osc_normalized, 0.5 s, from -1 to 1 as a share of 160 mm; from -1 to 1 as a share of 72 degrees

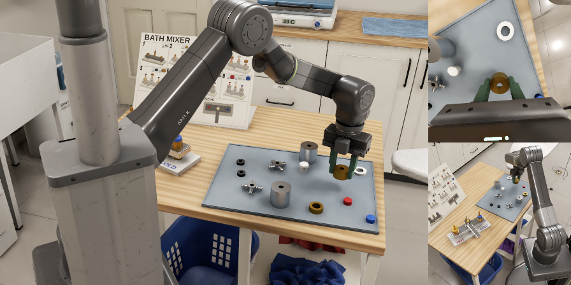R 95 -657 63, 0 0 -100, -86 -51 0, 40. Base. Camera -660 67 737, 78 -36 -51, -42 -91 0

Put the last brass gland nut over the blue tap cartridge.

[0.474, 0.494, 0.270, -0.005, 0.001, 0.072, 0.45, 0.000, 0.000, 0.000]
